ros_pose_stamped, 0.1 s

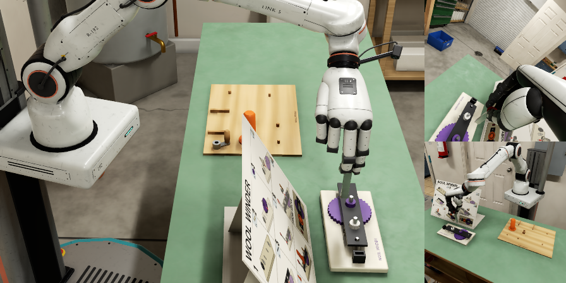R 783 -39 194, 3 -14 -99, 26 -95 15, 0, tips 21 54 176, 34 74 179, 8 76 177, -14 61 79, -31 59 72. Base. Camera 879 -1083 981, -29 76 -58, 94 34 -2
pose: {position: {x: 0.7835, y: -0.0394, z: 0.1943}, orientation: {x: 0.988, y: 0.134, z: 0.005, w: 0.073}}
gripper: {position: 0.0000}
thumb: {thumb_x: 0.0213, thumb_y: 0.0543, thumb_z: 0.1763}
index: {index_x: 0.0342, index_y: 0.0743, index_z: 0.1785}
middle: {middle_x: 0.0084, middle_y: 0.0761, middle_z: 0.1773}
ring: {ring_x: -0.0143, ring_y: 0.0607, ring_z: 0.0795}
little: {little_x: -0.0311, little_y: 0.0593, little_z: 0.0722}
base: {forward: 0.0000, left: 0.0000, turn_left: 0.000}

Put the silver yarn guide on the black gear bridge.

pose: {position: {x: 0.8084, y: -0.0848, z: 0.1833}, orientation: {x: 0.988, y: 0.135, z: 0.011, w: 0.076}}
thumb: {thumb_x: 0.0233, thumb_y: 0.0639, thumb_z: 0.1733}
index: {index_x: 0.0327, index_y: 0.0688, index_z: 0.1767}
middle: {middle_x: 0.0082, middle_y: 0.0725, middle_z: 0.1756}
ring: {ring_x: -0.0149, ring_y: 0.0605, ring_z: 0.0798}
little: {little_x: -0.0304, little_y: 0.0593, little_z: 0.0722}
base: {forward: -0.0001, left: -0.0001, turn_left: 0.000}
